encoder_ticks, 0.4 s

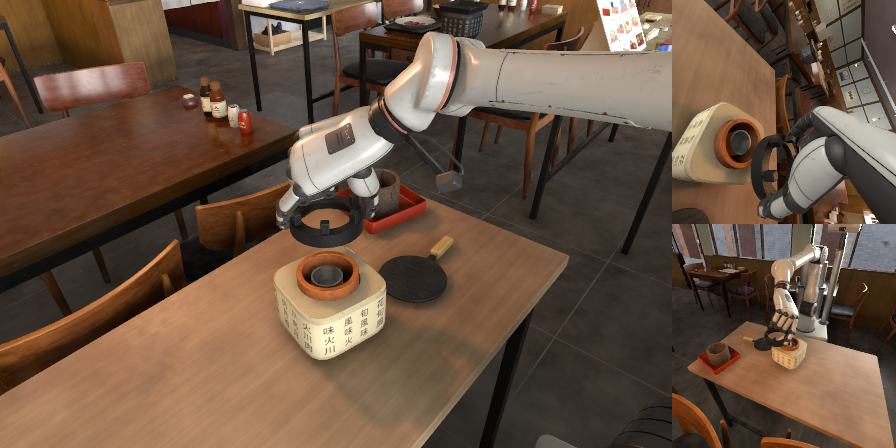R joints 21 -13 113 20 54 -105, 570 -110 177, 32 -32 -89, 72 69 1, 79, tips 23 -3 177, 21 131 178, 9 64 89, -14 61 80, -31 59 72. Torso joints 306. Camera 217 389 585, 46 -68 -57, -84 -54 -3
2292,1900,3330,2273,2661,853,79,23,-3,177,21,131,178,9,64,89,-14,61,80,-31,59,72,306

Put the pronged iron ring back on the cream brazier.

2242,1820,3399,2254,2678,870,64,21,24,178,22,104,178,9,64,89,-14,62,79,-30,59,73,306
